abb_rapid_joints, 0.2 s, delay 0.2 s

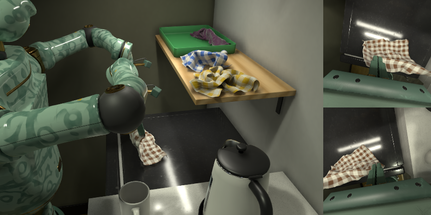R joints 112 17 -99 111 -121 98 67, 433 -25 181, 21 -1 -98, -8 -100 0, 2. L joints 105 49 -93 122 121 -106 -73, 439 189 181, 16 0 -99, 0 -100 0, 2. Torso joints 324. Base. Camera 348 -768 679, 18 86 -48, 98 -21 -1
T_ROB_R: MoveAbsJ [112.0,17.5,-99.2,110.7,-121.2,98.4,67.3], vmax, fine, tool0;
T_ROB_R: g_MoveTo 1.7;
T_ROB_L: MoveAbsJ [105.4,48.5,-92.6,121.8,120.6,-105.7,-73.1], vmax, fine, tool0;
T_ROB_L: g_MoveTo 1.8;
Set_torso [323.7];
Set_base [0.0,0.0,0.0];

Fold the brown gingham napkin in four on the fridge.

T_ROB_R: MoveAbsJ [106.5,18.1,-98.1,109.6,-114.5,98.7,64.7], vmax, fine, tool0;
T_ROB_R: g_MoveTo 4.2;
T_ROB_L: MoveAbsJ [103.0,48.0,-95.1,120.1,128.6,-106.2,-74.3], vmax, fine, tool0;
T_ROB_L: g_MoveTo 0.1;
Set_base [0.2,0.0,0.0];
